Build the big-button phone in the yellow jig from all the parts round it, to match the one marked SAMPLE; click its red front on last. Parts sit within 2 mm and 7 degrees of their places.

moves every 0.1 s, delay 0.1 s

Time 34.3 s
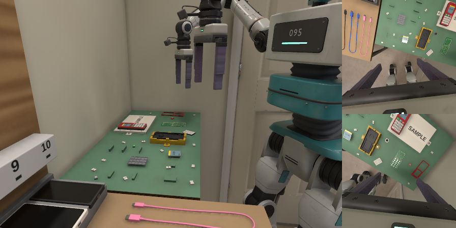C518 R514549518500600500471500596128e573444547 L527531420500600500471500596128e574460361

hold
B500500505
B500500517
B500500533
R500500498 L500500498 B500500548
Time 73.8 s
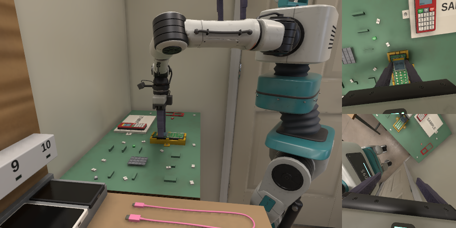C518 R566475506510599506454499589128e625427533 L489591462500600500512500599044e498494394

L499491496
L493492484
L487494470
L482497456500501500500
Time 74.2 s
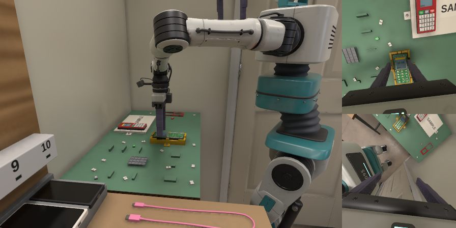C518 R566475506510599506454499589128e625427533 L487588457500600500512500599059e501493386

L478500446
L476502441
L476505441
L479509446
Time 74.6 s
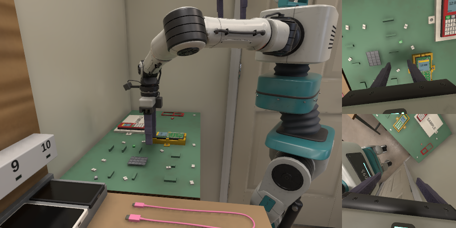C518 R566475506510599506454499589128e625427533 L476589430500600501513499599059e510495368

L482512455
L488511471
L494509486
L498505495
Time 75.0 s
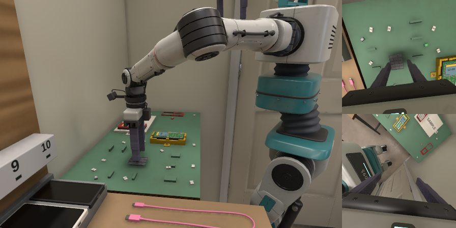C518 R566475506510599506454499589128e625427533 L470593417501600500513500599059e514496363

hold
hold
hold
hold
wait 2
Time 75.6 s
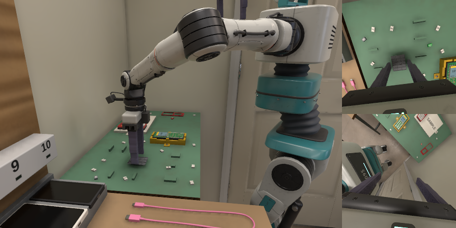C518 R566475506510599506454499589128e625427533 L470594416500600500513500599059e514496363

L500504499
L500507499500499500500
L500506499
L500503500500500500489
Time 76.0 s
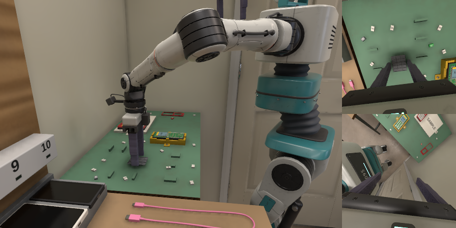C518 R566475506510599506454499589128e625427533 L470596415500600500512500599059e514497363

hold
L500501500500501500500
hold
hold
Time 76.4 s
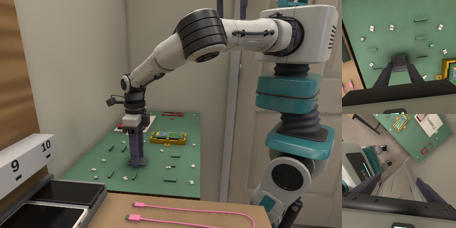C518 R566475506510599506454499589128e625427533 L470596416500600500513500599051e513497363

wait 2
L501493502
L504485505
L511481516
L521482528e496495504
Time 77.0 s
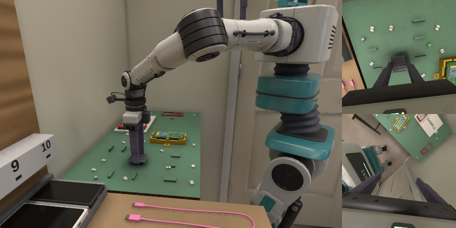C518 R566475506510599506454499589128e625427533 L473591419500600500513500599051e514496363

Re500499501 L530488542e489493513
L537495550e484494524
L540499554e479496530
L540500553e478497537
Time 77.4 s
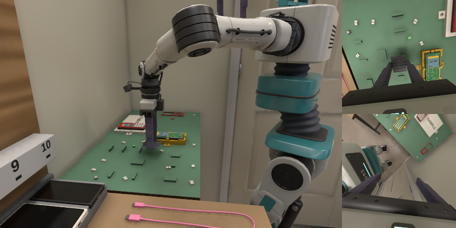C518 R566475506510599506454499589128e625427533 L486587437500600499513501599051e507494372

L538502550e479497540
L534505545
L523506532
L513504518
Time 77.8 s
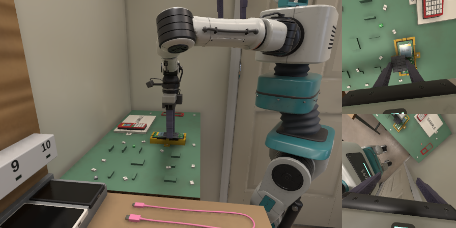C518 R566475506510599506454499589128e625427533 L502589457500600499513501599051e500493389

L505502507
hold
hold
hold
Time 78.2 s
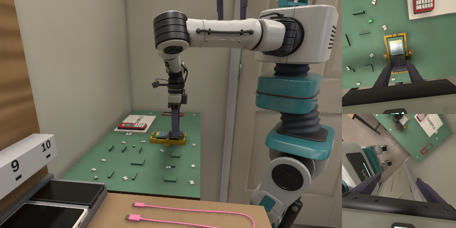C518 R566475506510599506454499589128e625427533 L504590460500600500513500599051e499494391

hold
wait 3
L500502500
L501504500
L501503500500499500500
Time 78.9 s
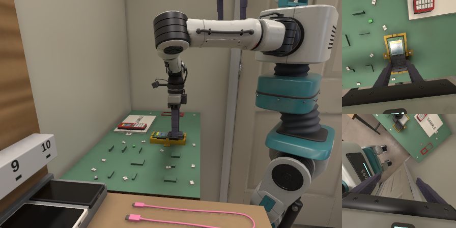C518 R566475506510599506454499589128e625427533 L504591460500600500513500599051e499494391

L500502500500499500505
hold
L500501500
hold
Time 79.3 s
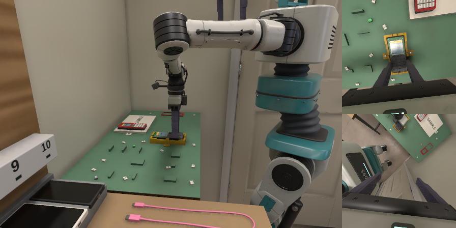C518 R566475506510599506454499589128e625427533 L504591460500600500512500599056e499494391

hold
hold
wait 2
L500495500500500500467
L499490500
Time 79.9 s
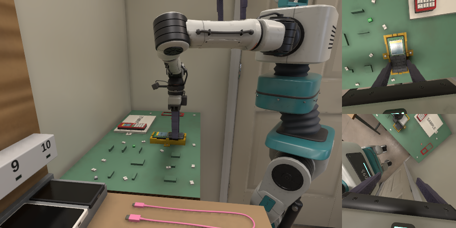C518 R566475506510599506454499589128e625427533 L504590460500600500512500599056e499494391

L494489498
L485492495500499500500
L469496490500496500500
L455499485500494500500
